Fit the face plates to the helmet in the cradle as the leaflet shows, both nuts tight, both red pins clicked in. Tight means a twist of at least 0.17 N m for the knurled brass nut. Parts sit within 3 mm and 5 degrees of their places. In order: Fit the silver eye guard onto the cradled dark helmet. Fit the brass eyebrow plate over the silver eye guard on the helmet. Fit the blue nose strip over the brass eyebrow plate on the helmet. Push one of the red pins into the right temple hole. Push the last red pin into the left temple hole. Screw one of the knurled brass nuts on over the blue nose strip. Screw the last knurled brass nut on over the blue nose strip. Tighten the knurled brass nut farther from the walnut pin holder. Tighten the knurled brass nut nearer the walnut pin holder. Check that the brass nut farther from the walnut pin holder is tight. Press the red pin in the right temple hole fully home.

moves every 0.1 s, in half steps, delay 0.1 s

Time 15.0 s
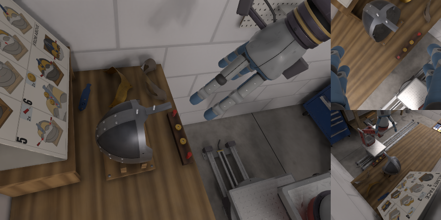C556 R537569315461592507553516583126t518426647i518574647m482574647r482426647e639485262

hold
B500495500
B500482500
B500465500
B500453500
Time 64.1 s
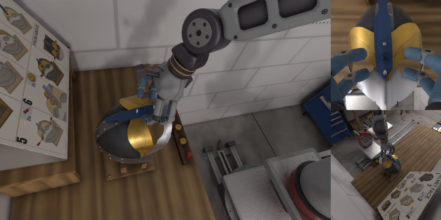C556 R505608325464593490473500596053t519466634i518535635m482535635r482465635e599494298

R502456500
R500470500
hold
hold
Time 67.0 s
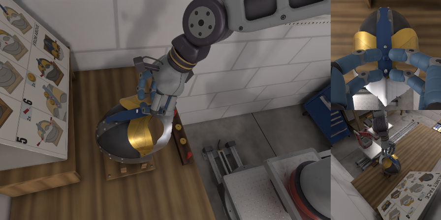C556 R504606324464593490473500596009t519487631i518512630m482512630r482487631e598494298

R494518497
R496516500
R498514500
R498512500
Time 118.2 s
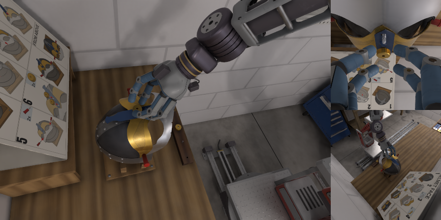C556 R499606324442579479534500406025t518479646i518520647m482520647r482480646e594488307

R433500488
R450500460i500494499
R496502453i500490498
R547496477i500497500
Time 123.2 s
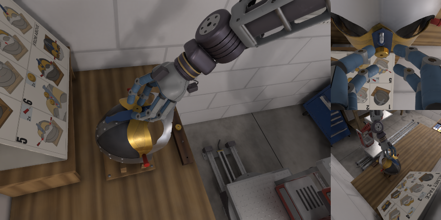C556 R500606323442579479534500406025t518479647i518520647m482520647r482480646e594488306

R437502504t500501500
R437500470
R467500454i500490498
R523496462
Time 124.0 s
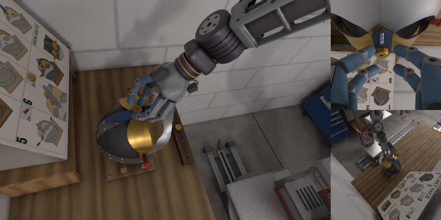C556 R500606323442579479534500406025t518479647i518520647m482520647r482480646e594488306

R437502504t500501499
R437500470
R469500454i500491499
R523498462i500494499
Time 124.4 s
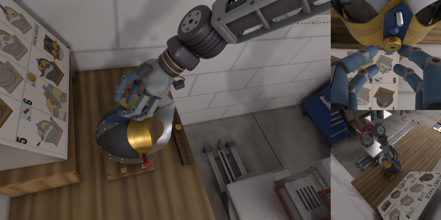C556 R491607320443579479534500406026t518480646i518522647m482520647r482480646e589491305

R563498496i500498500
R561500530
R530502548
R476502535t501504499
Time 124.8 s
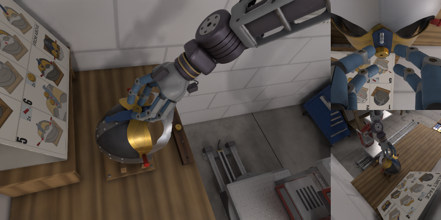C556 R500606323442579479534500406025t518479646i518520647m482520647r482480646e594488306

R437500504t500501500
R437498470
R469500456i500491498
R522500464
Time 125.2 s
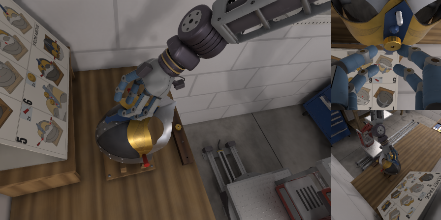C556 R491607320443579479534500406026t518480646i518522647m482520647r482480646e589491305

R563498496
R561500530i500500501
R531500546
R476502535
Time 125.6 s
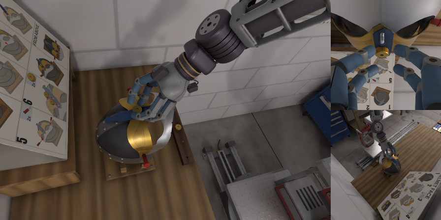C556 R500606323442579479534500406025t518479647i518521647m482520647r482480646e594488306

R437502504
R439500470i500498499
R467500454i500490498
R523498462
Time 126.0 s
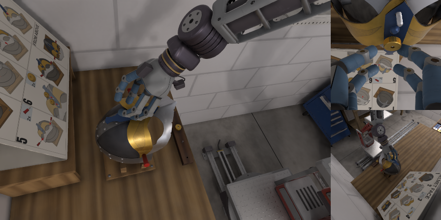C556 R491607320443579479534500406026t518480646i518522647m482520647r482480646e589491305

R561498495i500498499
R561500530i500501500
R530502548t501507498i500501500
R478500536
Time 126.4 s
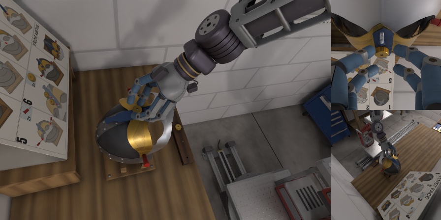C556 R500606323442579479534500406025t518479647i518520646m482520647r482480646e594488306

R437502504
R437500470
R467500454t500499500i500491499
R522498464
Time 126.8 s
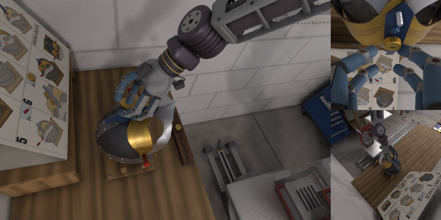C556 R491607320443579479534500406026t518480646i518522647m482520647r482480646e589491305

R563498496i500498500
R561500530
R531500546t501507499
R476502535
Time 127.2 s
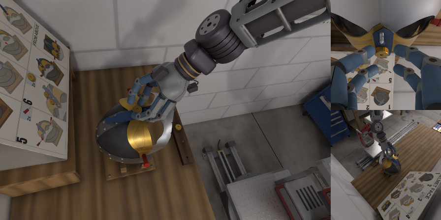C556 R500606323442579479534500406026t518479647i518520647m482520647r482480646e594488306

R437502504
R437500470
R467500454i500491499
R522498464t500499500i500494499
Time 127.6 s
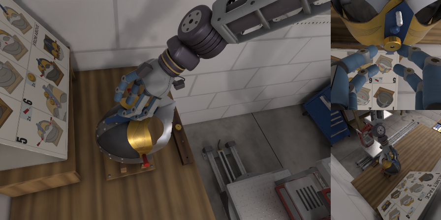C556 R491607320443579479534500406026t519480647i518522647m482520647r482480646e589491305

R563498496i500498500
R554500521
R510502519t501507498i500501500
R473502511t500506499
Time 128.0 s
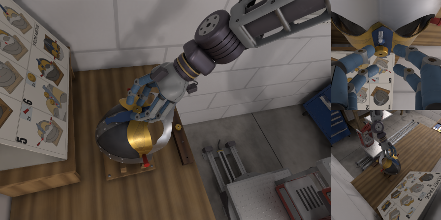C556 R498606321442579479534500406025t519478647i518520647m482520647r482480646e593488305

R477502505t500502500
hold
Rt500499500
hold
R500492500t500496500i500502500m500503500r500497501
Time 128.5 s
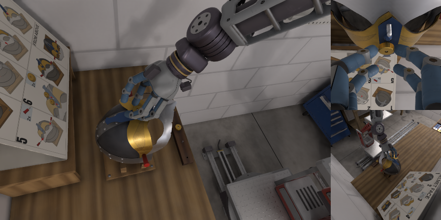C556 R495607321443579479534500406025t518480647i518521647m482520647r482480646e592489306

R500478500t500493500i500506500m500507500r500493501
R510466503r500494500
R529464510500496498500
R556472519502492496500
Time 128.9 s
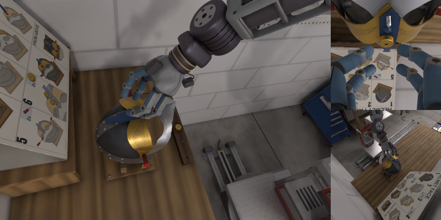C556 R498601322443579478535500406037t518473647i518526647m482526647r482474646e596486305

R581480530502488496500
R596492538503484494500
R601502544503482494500
R595522546503480494500
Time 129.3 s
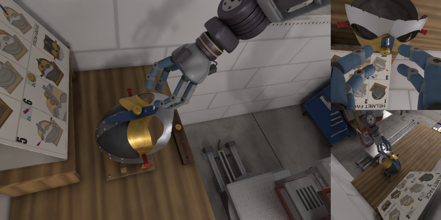C556 R516599329448581474545500410038t518473647i518527647m482527647r482473646e605480308

R585542549500476496500
R569568545498476498500
R554586539498478498500
R539600531498480500500
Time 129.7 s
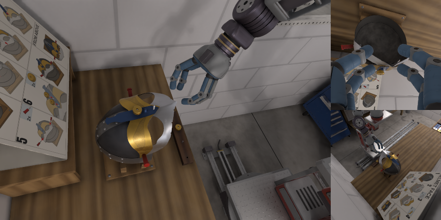C556 R532611338454582466558499419038t518473647i518527647m482527647r482473646e606486320

R525604523498482502500
R520602517498486502500
R517598512500488502500
R513592508500490502500
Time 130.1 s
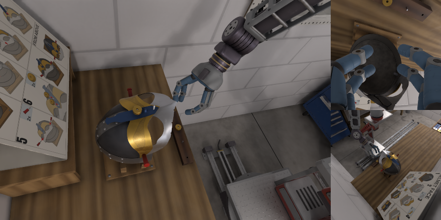C556 R537632342457581459567499426038t518473647i518527647m482527647r482473646e599500332

R511584505498492504500
R511576505498494504500
R511570505500496502500
R508552501500496500500
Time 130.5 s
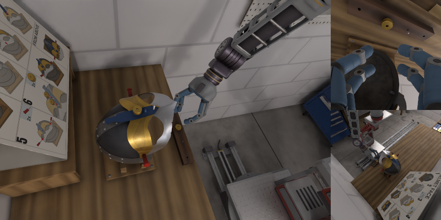C556 R539648342457579456571499430038t518473647i518527647m482527647r482473646e595513340

R504526500
hold
hold
R495514495
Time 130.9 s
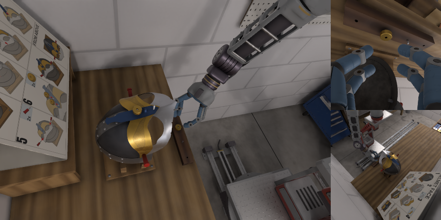C556 R540651343458579456572499430038t518473647i518527647m482527647r482473646e594516341

R489530489
R488538486
R491532489500500502500
R493526493
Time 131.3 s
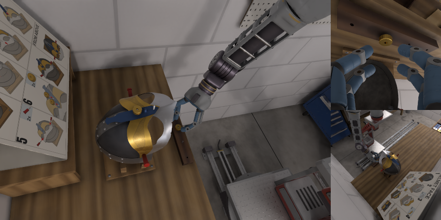C556 R537658340458579455572499430038t518473647i518527647m482527647r482473646e591521341

R495522493
R495520495
R495518495
R497512496
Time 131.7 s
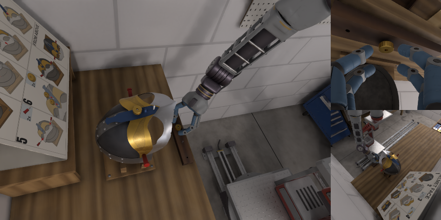C556 R536662339457579455572499430038t518473647i518527647m482527647r482473646e589525342

hold
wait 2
Rt500504500i500496500m500497500r500503500
Rt500507500i500492500m500493500r500506500
Rt500510500i500489500m500490500r500509500
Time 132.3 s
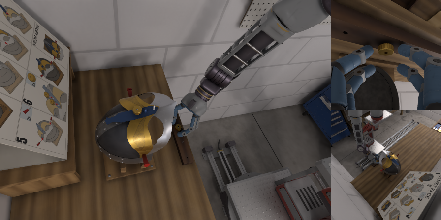C556 R536663339457579455572499430034t518475647i518525647m482526647r482475646e589525342

Rt500505500i500494500m500490500r500510500
Rt500505500i500494500m500495500r500505500
Rt500500499i500499499m500496500r500504500
Rt500508497i500489496m500492497r500507497
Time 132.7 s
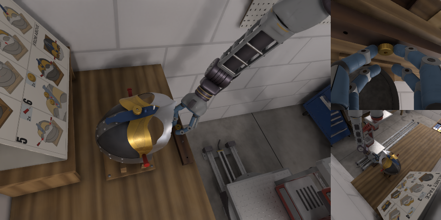C556 R536663339457579456572499430022t518481647i518519648m482516647r482484646e589525342

Rt500514494i500479491m500484492r500516493
Rt500519492i500473488m500479489r500521490
Rm500485492r500515492
Rm500488494r500512494
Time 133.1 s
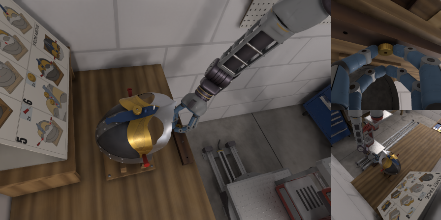C556 R536663339457579455572499430019t518483646i518517646m482505642r482494642e589525342

hold
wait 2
R500490500
R500480500
R500472500
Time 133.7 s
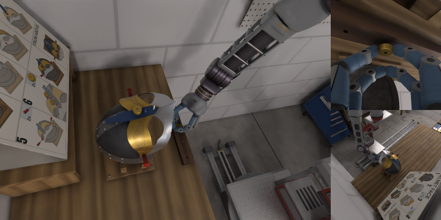C556 R536661339457579456572500430019t518483646i518517646m482505642r482494642e589523341

R500470500
R502454498
R504436497
R509412493
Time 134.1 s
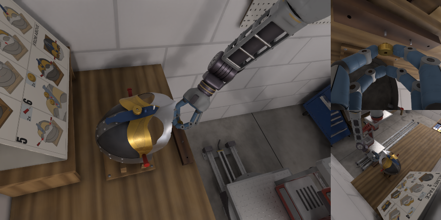C556 R537651338457579456571500430019t518483646i518517646m482505642r482494642e592516339

R513396492
R511386489
R505386489498498502500
R493386487
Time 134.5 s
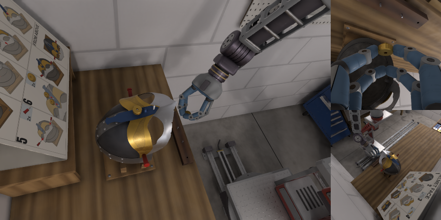C556 R538629336457578456572500430019t518483646i518517646m482505642r482494642e600498331

R481386488
R465390486
R452396484
R434408482
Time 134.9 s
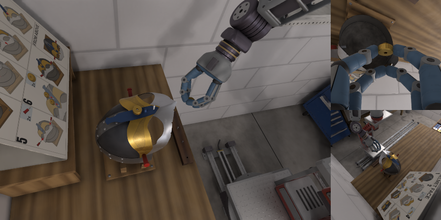C556 R532606334457578455572500430019t518483646i518517646m482505642r482494642e606486320

R422420475
R415442468
R416462464500500500500
R424488465
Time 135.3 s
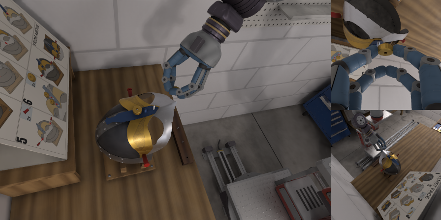C556 R515594328457579455572499431019t518483646i518517646m482505642r482494642e603484313

R439506469
R466526482500500500500
R487536492
R498526500500502500500
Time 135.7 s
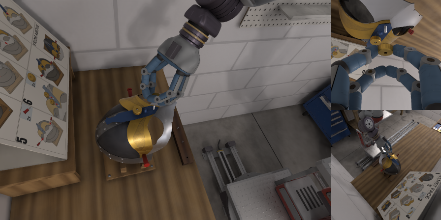C556 R507598323458579455572499431019t518483646i518517646m482505642r482494642e597488312

hold
hold
hold
R502504500
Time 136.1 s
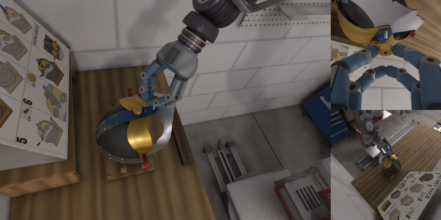C556 R507599323457579455572499430019t518483646i518517646m482505642r482494642e596489312

R502508500
R502512500502500498500
R502510500
R500510500
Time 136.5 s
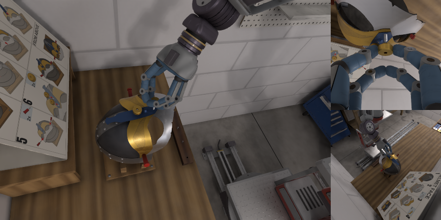C556 R507601323458580456572499430019t518483646i518517646m482505642r482494642e596489312

R500508500
R500508500
R500508500
hold
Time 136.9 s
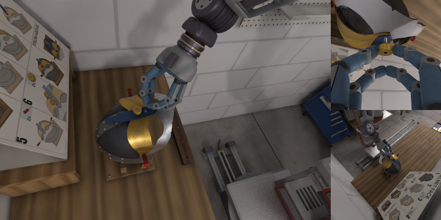C556 R507603323458579456572499430019t518483646i518517646m482505642r482494642e595490313

R500502500
hold
hold
R500504500500504500500
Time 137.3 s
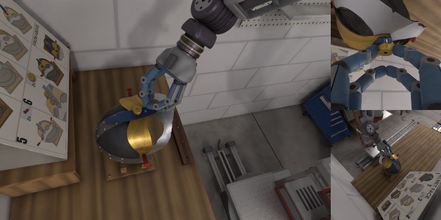C556 R507603323458579456572499430019t518483646i518517646m482505642r482494642e595490313

R500506500500508500500
R500506500500512500500
R500504500500516500500
R500504500500524500500
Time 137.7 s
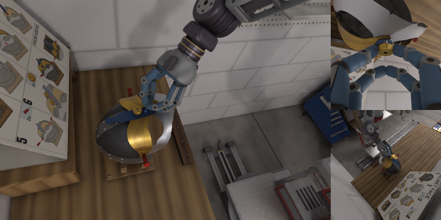C556 R507604323455579460566499425019t518483646i518517646m482505642r482494642e595490312

R500502500502532500500
R500500502502540500500
R500500502500546500500
R500500502500544500500
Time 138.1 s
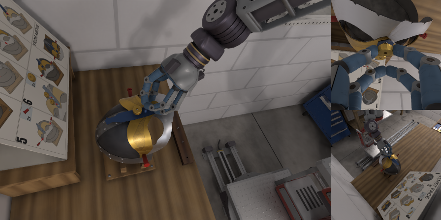C556 R507604324445580474543500410018t518483646i518517646m482505642r482494642e598485308

R500500502500536500500
R500500500500520500500
R502500500500508500500
hold
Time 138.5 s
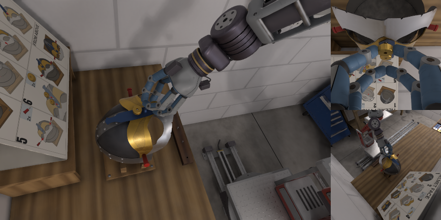C556 R507604324442580483527500404018t518483646i518517646m482505642r482494642e599483305

hold
R500498502t500514495i500480492m500491496r500509496
R500496504t500505499i500493498m500497499r500503499
Rt500499500i500500501m500501500r500499500
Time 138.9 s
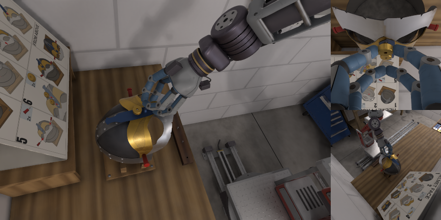C556 R507604324442580483527500404020t518482647i518518647m482506642r482494642e599483305

R500496502i500500499
Rt500499499i500499499
R502500502t500499500i500499499m500501500r500499500
R511500507t500498500i500500499m500502500r500498500
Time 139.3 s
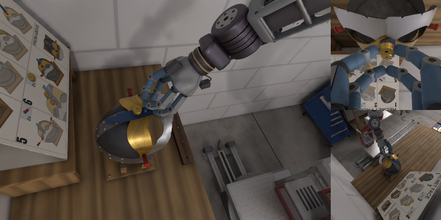C556 R507604325442580483527500404024t518481646i518521647m482507642r482492643e599483305

R522500515
R522498521t500499500m500501500r500499500
R508500521t500501500
R467500504t500501500m500505502r500495502
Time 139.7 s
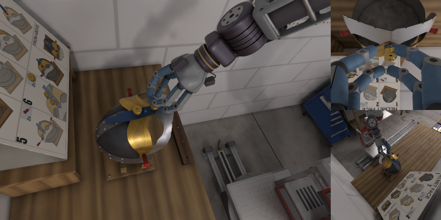C556 R510604328442580483527500404026t518480646i518521646m482509642r482491643e601483307

R437502484i500499500m500507502r500493502
R446502461i500494500m500506502r500494502
R489500454i500489499m500504501
R544498473500500502500t500499500i500496499m500503501r500497501
